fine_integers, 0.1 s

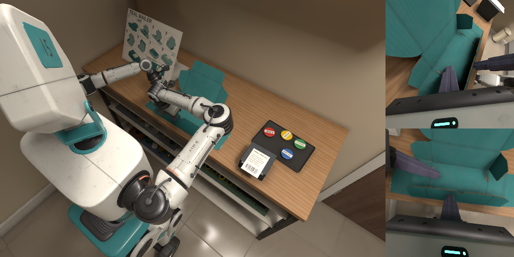R 449 48 845, 27 -1 -96, -3 -100 0, 0. L 525 105 819, -3 -66 -75, -74 -49 46, 0. Base. Camera -5 -419 1701, 44 34 -83, 59 -81 -2
44881,4760,84477,31087,-419,4247,0,52486,10546,81886,22341,-10098,3340,0,0,0,0

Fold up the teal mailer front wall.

46127,4655,83324,31063,-446,4335,0,52317,10449,80101,22495,-10110,3164,41,-3,-1,3
